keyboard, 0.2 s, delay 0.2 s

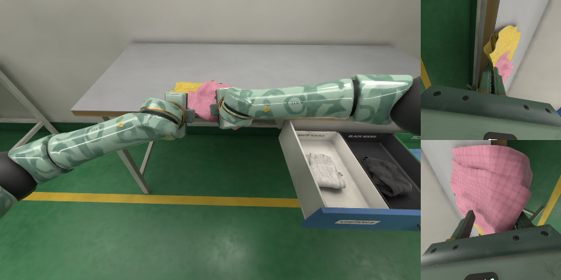R 30 365 466, -17 63 76, 10 77 -62, 71. L -77 339 422, 10 56 82, 7 -83 55, 3. Base. Head 0 48. Camera 516, 0 74 67, 100 0 0

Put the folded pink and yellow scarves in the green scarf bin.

R> r4 s1 x11 L> x3
